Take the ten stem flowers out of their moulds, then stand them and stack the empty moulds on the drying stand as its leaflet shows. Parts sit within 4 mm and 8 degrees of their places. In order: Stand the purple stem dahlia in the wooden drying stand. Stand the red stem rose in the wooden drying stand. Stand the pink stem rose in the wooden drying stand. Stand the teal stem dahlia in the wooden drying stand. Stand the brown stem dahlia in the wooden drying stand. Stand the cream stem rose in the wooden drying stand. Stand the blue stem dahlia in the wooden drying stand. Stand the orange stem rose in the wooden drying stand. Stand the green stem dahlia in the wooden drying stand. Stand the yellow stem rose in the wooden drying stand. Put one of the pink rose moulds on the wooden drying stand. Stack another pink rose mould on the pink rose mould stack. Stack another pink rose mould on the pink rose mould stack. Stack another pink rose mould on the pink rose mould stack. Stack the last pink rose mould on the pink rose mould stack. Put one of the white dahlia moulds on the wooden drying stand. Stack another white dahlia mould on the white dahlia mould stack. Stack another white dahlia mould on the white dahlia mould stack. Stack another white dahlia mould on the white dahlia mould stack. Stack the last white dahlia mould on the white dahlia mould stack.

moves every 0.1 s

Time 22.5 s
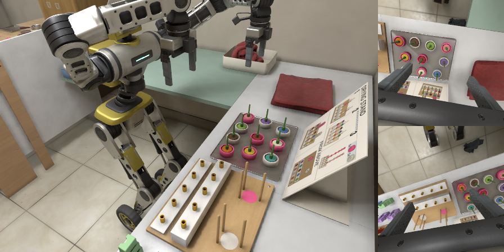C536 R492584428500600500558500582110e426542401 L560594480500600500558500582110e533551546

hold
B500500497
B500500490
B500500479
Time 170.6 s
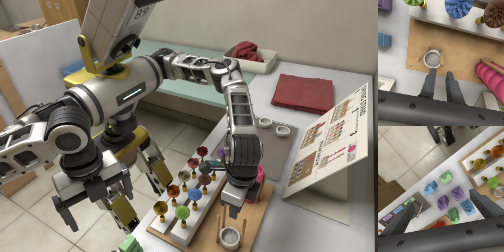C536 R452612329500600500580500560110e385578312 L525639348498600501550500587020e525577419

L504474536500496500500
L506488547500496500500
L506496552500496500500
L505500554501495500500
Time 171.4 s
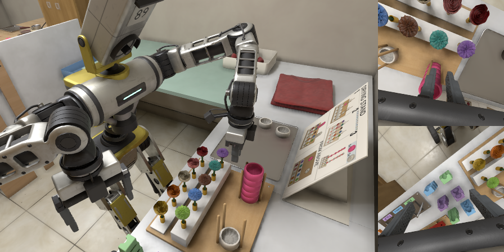C536 R452612329500600500580500560110e385578312 L531632390499600500537500593020e543565461

L506501554501495500500
L506503554501496500500
L506504553501496500500
L506508552501495500500e491510553
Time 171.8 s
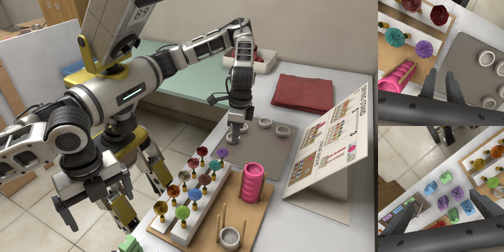C536 R452612329500600500580500560110e385578312 L535633414499600500531500595020e544568485

L506514551500494500500e487514552
L505520549500494499500
L505525547501494499500
L505529545501494500500
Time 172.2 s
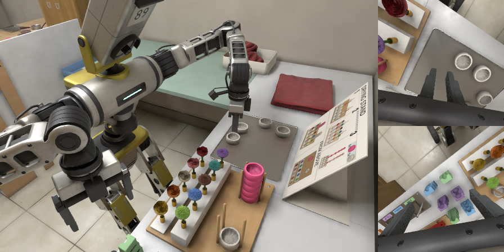C536 R452612329500600500580500560110e385578312 L538641436500600500522500598020e538577507

L505530544500494500500
L505529541500495500500
L504527536501495499500
L503523524
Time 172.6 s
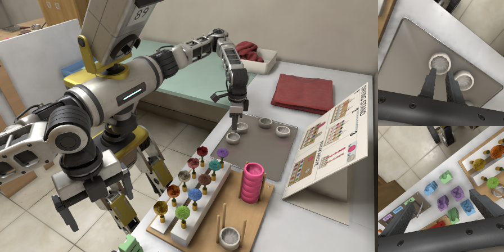C536 R452612329500600500580500560110e385578312 L540654454500600500514500599020e527588524

L501519512
L501511504500499500500
hold
L500500500
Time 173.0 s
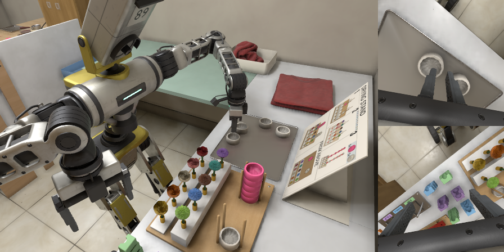C536 R452612329500600500580500560110e385578312 L541659457500600500512500599020e525590526

hold
L500501500
L500509500
L500517500
L500517500
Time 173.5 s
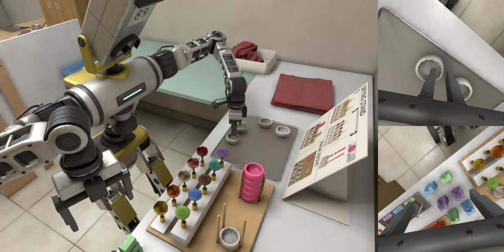C536 R452612329500600500580500560110e385578312 L541664457500600500512500599020e525590525

L500514500
L499508500
hold
hold
L500500500500500500486
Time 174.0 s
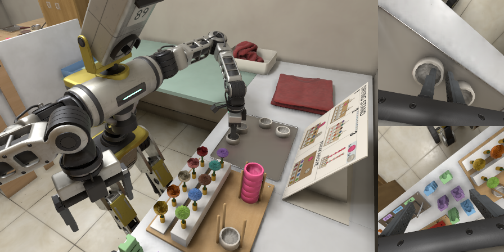C536 R452612329500600500580500560110e385578312 L541667457500600500512500599020e526591524

hold
hold
hold
L500498500
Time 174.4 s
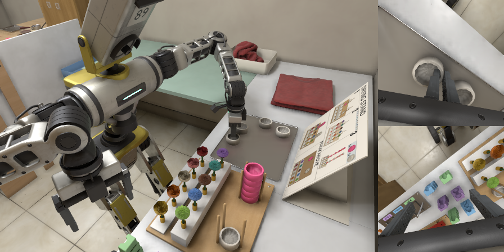C536 R452612329500600500580500560110e385578312 L541667457500600500512500599008e526591524

L500490500500501500497
L500479498
L499469487500502500500
L498463476500503501500
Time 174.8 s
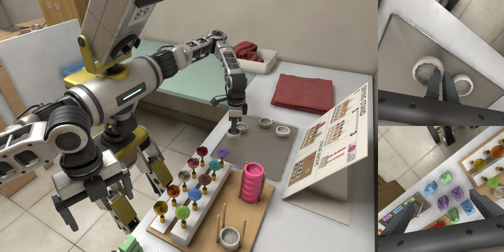C536 R452612329500600500580500560110e385578312 L540658455500600500514500599008e526589524

L497462467501504501500
L496463462501505500500
L495464459500505500500
L495465458499505501500
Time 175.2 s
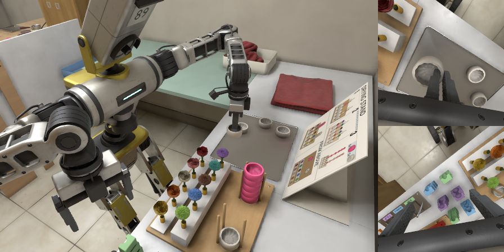C536 R452612329500600500580500560110e385578312 L538640436500600501522500598008e537580510

L496467457500506501500
L496471454500506500500
L494480451500505500500
L494488448500505501500
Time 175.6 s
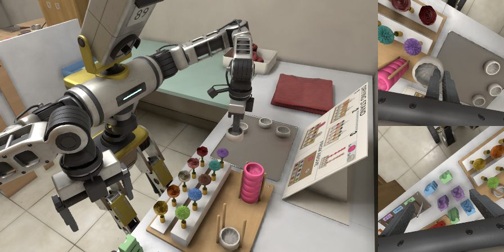C536 R452612329500600500580500560110e385578312 L535629415499600501530499595008e543571489

L495495446499505501500
L495499446499505500500
L494501446500505500500
L494501445500505500500
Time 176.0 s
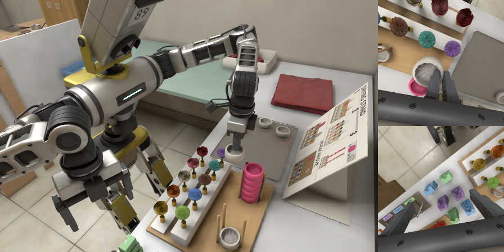C536 R452612329500600500580500560110e385578312 L531628391498600502537499593008e545569465

L495501446499505500500e492500448
L495501446499505500500e488502449
L495501446499505500500e484505448
L495502446500504500500e479507448
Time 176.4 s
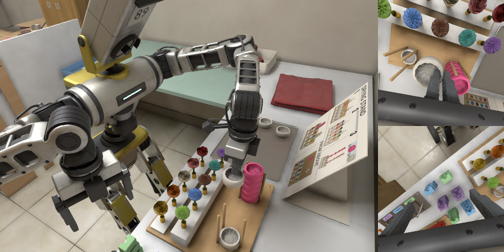C536 R452612329500600500580500560110e385578312 L528628367497600502544500590008e539570441

L496501448500504499500e474507450
L497501453499504499500
L498501464499503500500
L499501476499502500500
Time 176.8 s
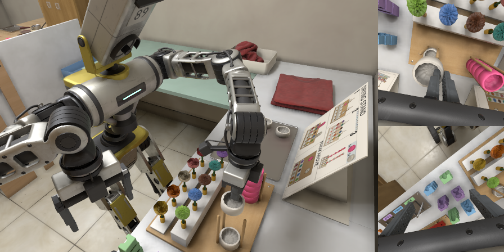C536 R452612329500600500580500560110e385578312 L525629350497600502548500588008e526574421

L501500488
hold
hold
hold
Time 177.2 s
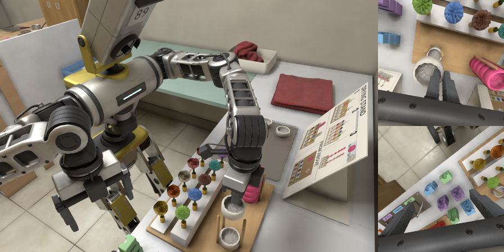C536 R452612329500600500580500560110e385578312 L525629347497600501549500587008e524575418

hold
hold
L500508501
L500516501500501500500
L500523500
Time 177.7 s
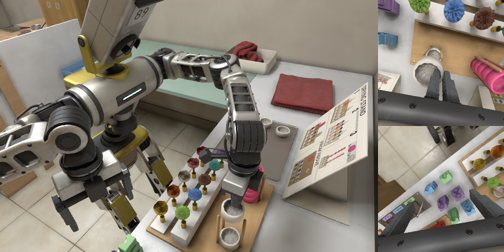C536 R452612329500600500580500560110e385578312 L525632347497600501549500587008e525576419

L500527500
L500533500
L501538500
L500538500
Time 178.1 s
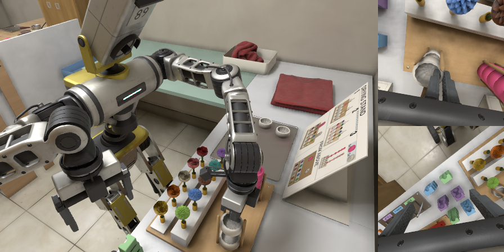C536 R452612329500600500580500560110e385578312 L526647347497600502550500587008e526584418

L500533500
L500523500
L499514500500500499512
L500506500
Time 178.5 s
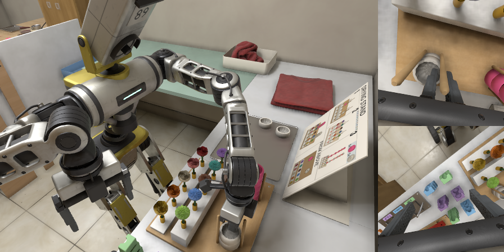C536 R452612329500600500580500560110e385578312 L525658347498600501550500587020e525589417

L500502500500500500500
hold
L500498500
L500490500
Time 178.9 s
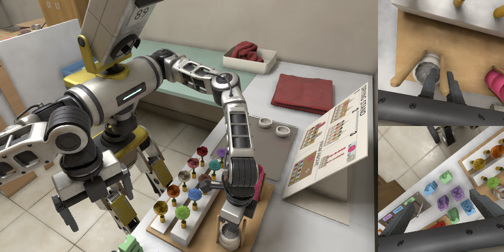C536 R452612329500600500580500560110e385578312 L525657347498600501550500587020e525590417

L500480500
L500467500
L500456501
L501453508500499500500
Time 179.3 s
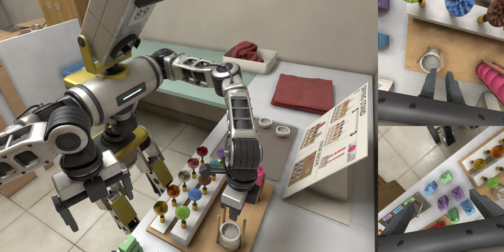C536 R452612329500600500580500560110e385578312 L525642348498600501549500587020e526582418

L503457517
L506474532500498500500e520477532
L508491546500496500500
L510499552500496501500
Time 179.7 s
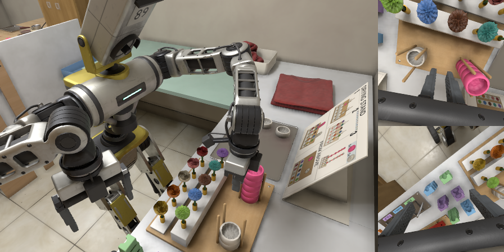C536 R452612329500600500580500560110e384578312 L529632364498600501546500589020e535573432

L510500553500496501500
L509501553501496500500
L509501553501496500500
L510501553501496500500e509496551
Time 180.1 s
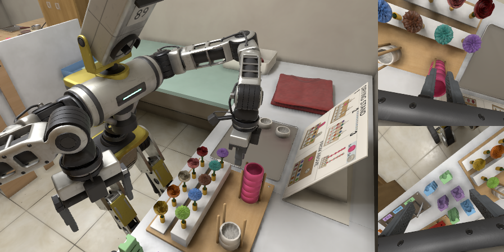C536 R452612329500600500580500560110e384578312 L533632384498600500541500591020e544571455

L510501553501496500500
L509501552500497500500
L510502552500496500500
L510504552501496500500
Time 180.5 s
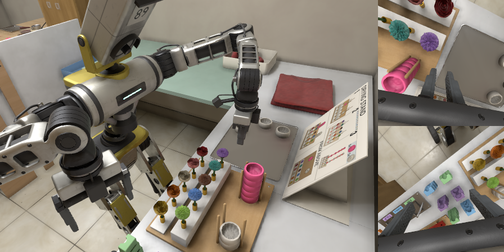C536 R452612329500600500580500560110e384578312 L539632410499600500535500594020e546571479

L510506552501496500500
L510510551501496500500e487511550
L509515550500495500500e483513548
L508518549500495499500
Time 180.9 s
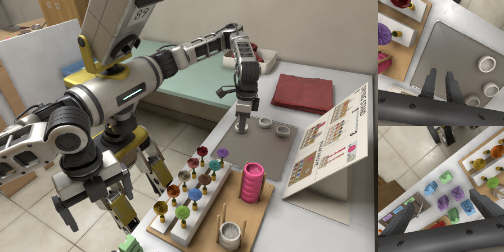C536 R452612329500600500580500560110e385578312 L544638432499600500528501596020e541577502

L508520549501495499500
L509521548501495500500
L509520548500494500500
L509520548500494500500
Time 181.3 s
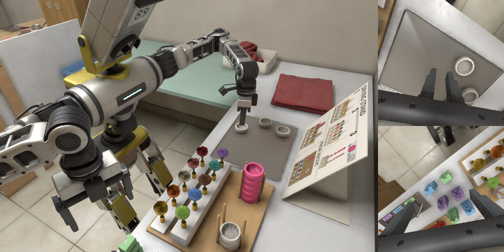C536 R452612329500600500580500560110e385578312 L548647454499600500520501598020e529587521

L509521548501495500500
L508520545501495499500
L507519540500496499500
L505518527500497500500
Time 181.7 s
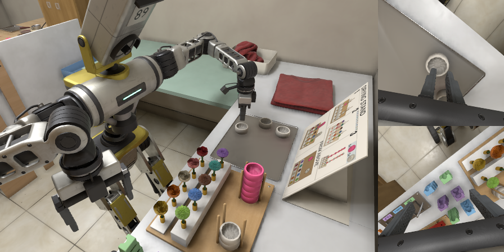C536 R452612329500600500580500560110e385578312 L552656472500600500513500599020e515594533

L503517513
L501510504
hold
L500500500
hold
L500501500
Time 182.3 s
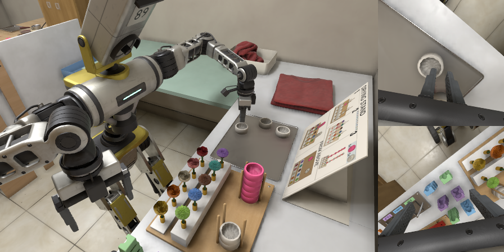C536 R452612329500600500580500560110e385578312 L552659474500600500513500599020e514594534

L500509500
L500517500
L500517500
L500514500
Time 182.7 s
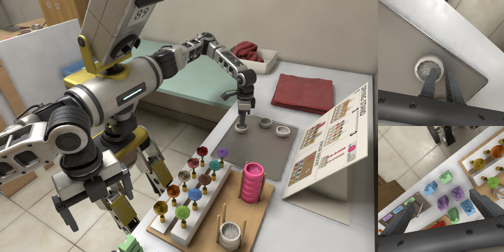C536 R452612329500600500580500560110e385578312 L553664474500600500513500599020e515594534

L500508500
L500502500
hold
L500500500500500500487
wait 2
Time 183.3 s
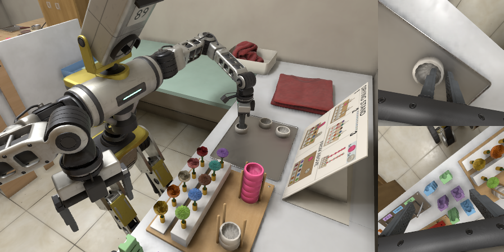C536 R452612329500600500580500560110e385578312 L552667474500600500513500599020e515594533

hold
hold
hold
L500498500
L500491499500500500497
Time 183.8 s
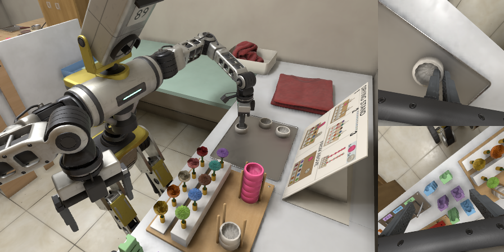C536 R452612329500600500580500560110e385578312 L552667474500600500513500599008e515594533

L499482497
L497474488500501500500
L496469476500503500500
L494470464501504500500
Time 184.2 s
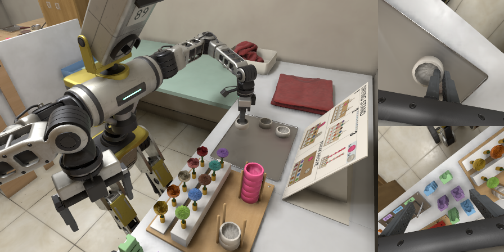C536 R452612329500600500580500560110e385578312 L551656469500600500515500599008e517593532

L493473457500504500500
L492475455500505500500e531482472
L492476455500505500500e531477467
L492476455500505500500
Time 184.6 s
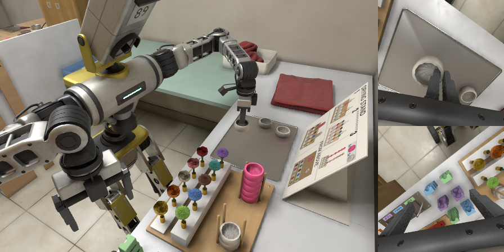C536 R452612329500600500580500560110e384578312 L547645449500600500522499598008e531585519

L492475456500504500500
L492475455499505500500
L492476454499505500500
L492479453500505500500
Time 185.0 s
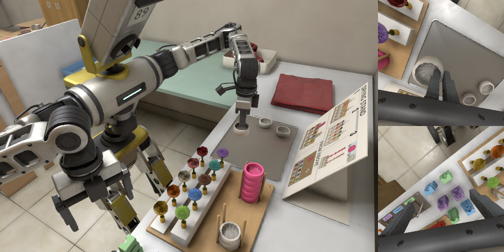C536 R452612329500600500580500560110e385578312 L543634429501600501529499596008e540576501

L492483452500504500500e513480453
L491489451499504501500e510484452
L491493450499504500500e507488450
L491498449499504500500
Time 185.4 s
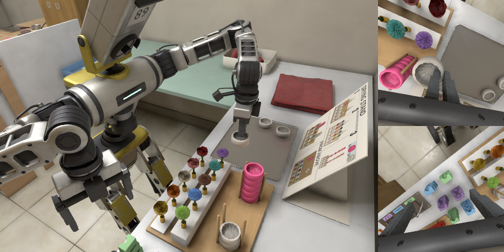C536 R452612329500600500580500560110e385578312 L538628408500600501535499594008e545569479

L491500449499504500500
L491501449500504500500
L491501449500504500500
L491501449499504500500
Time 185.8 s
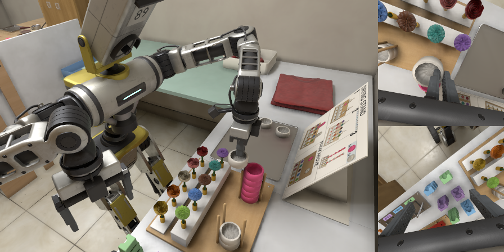C536 R452612329500600500580500560110e385578312 L534628385500600501541499591008e543568456

L492501449499504500500e487501452
L492500449499504499500
L491500450499503499500
L492501453500503500500
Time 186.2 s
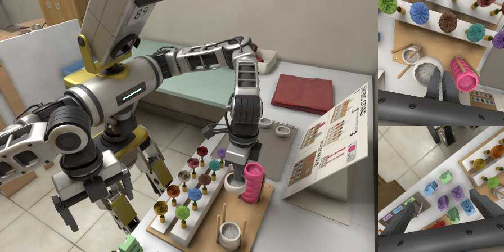C536 R452612329500600500580500560110e385578312 L529629362500600500546500589008e535570434

L494501457500503500500
L495500467499503499500
L497500478499502499500
L500500490
